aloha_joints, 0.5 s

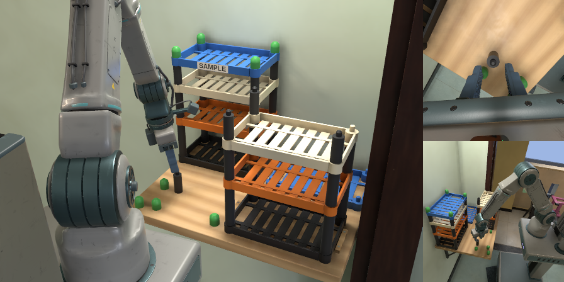R joints -23 37 -8 118 -10 24 82, 481 93 850, 9 -14 -99, -83 -56 0, 35. Torso joints 523. Base. Camera -438 -396 1473, 81 33 -47, 37 -93 -3
[-0.398, 0.641, -0.136, 2.062, -0.182, 0.419, 1.427, 0.32, 0.523, 0.000, 0.000, 0.000]

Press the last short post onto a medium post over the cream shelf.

[-0.383, 0.761, -0.141, 2.042, -0.185, 0.317, 1.429, 0.32, 0.523, 0.000, 0.000, 0.000]
